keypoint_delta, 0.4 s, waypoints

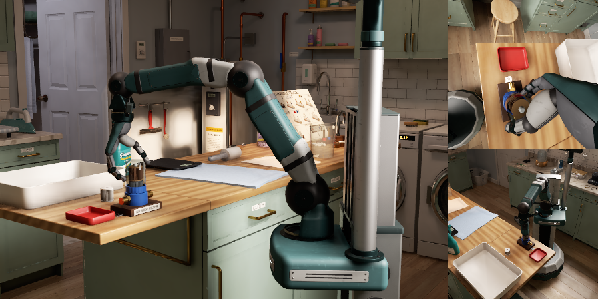R -255 302 1654, 59 81 2, -81 59 -2, 67, tips 16 6 125, 21 87 125, 4 88 125. Base. Camera 425, 0 15 99, 100 0 0

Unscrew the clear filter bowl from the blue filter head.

R532502443406505658479489568t498535495i499477497m500487498 B500500500
